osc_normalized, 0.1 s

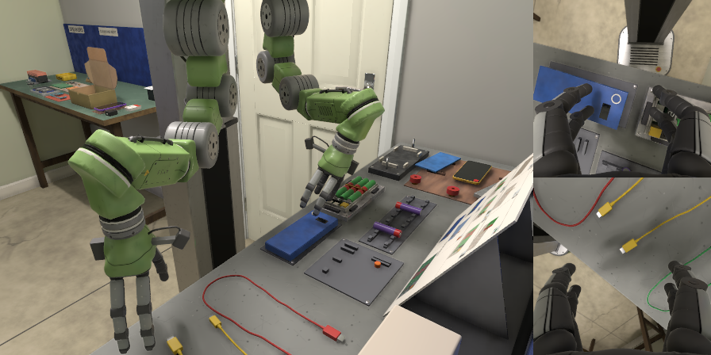R 220 -570 83, 3 2 -100, 58 -82 0, 126, tips 18 -74 147, 18 74 147, -18 74 147, -18 -74 147. L 316 -84 61, -34 -14 -93, -5 99 -13, 85, tips 18 50 147, 18 -50 147, -18 -51 147, -18 50 147. Base. Camera 638 -876 537, -46 77 -44, 87 50 -3

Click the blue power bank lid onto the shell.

[0.000, 0.000, 0.000, 0.000, 0.000, 0.000, -1.00, 0.000, 0.000, 0.000, 0.000, 0.000, 0.000, 0.000, 0.000, 0.000, 0.000, 0.000, 0.000, 0.002, -0.022, -0.002, 0.000, -0.010, -0.112, -0.35, 0.000, 0.000, 0.000, 0.000, 0.000, 0.000, 0.000, 0.000, 0.000, 0.000, 0.000, 0.000, 0.000, 0.000, 0.000]
